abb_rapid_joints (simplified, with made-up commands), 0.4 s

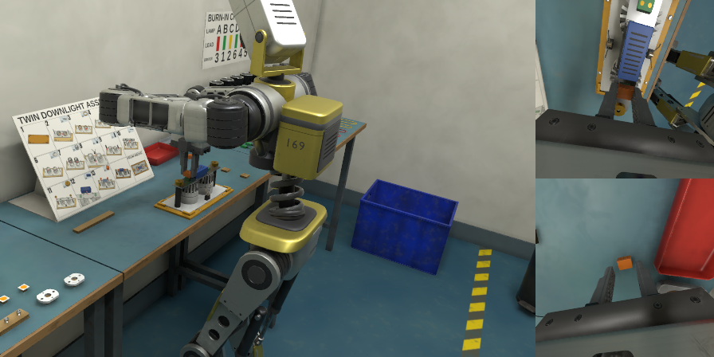R joints 62 53 -71 63 -103 79 -104, 509 -424 41, 0 0 -100, 92 39 0, 34. L joints 84 1 -99 101 -98 83 10, 311 -78 112, 0 0 -100, -100 3 0, 23. Torso joints 440. Base. Camera -421 1150 713, 33 -86 -38, -90 -41 13
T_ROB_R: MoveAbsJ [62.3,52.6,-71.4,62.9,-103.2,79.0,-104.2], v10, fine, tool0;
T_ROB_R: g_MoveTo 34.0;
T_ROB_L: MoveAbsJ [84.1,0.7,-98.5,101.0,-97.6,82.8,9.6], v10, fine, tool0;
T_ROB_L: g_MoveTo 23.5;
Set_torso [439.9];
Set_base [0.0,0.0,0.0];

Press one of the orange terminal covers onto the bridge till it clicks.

T_ROB_L: MoveAbsJ [83.4,0.6,-99.3,100.7,-98.5,82.1,9.6], v20, fine, tool0;
T_ROB_L: g_MoveTo 0.0;
Set_base [-0.1,0.1,0.0];
